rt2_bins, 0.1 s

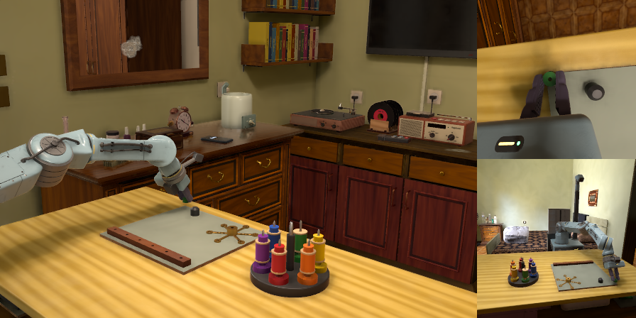R 878 123 41, 55 4 -83, 11 -99 2, 20. Base. Camera -83 -967 527, 71 66 -25, 68 -73 1

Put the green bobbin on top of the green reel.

0 125 114 133 128 128 125 199 128 128 128
